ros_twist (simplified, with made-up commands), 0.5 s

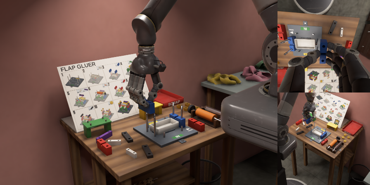R 552 64 173, 0 6 -100, 10 99 6, 16, tips 0 -22 176, 30 17 178, 0 17 178, -30 17 178. Base. Camera -238 735 547, 74 -60 -32, -64 -77 -4

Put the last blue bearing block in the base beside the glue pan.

twist: {linear: {x: 0.019, y: -0.052, z: -0.018}, angular: {x: 0.00, y: 0.00, z: 0.00}}
gripper: {position: 0.001}
thumb: {thumb_x: 0.000, thumb_y: 0.000, thumb_z: 0.000}
index: {index_x: 0.000, index_y: 0.000, index_z: 0.000}
middle: {middle_x: 0.000, middle_y: 0.000, middle_z: 0.000}
ring: {ring_x: 0.000, ring_y: 0.000, ring_z: 0.000}
cmd_vel: {linear: {x: 0.000, y: 0.000}, angular: {z: 0.000}}
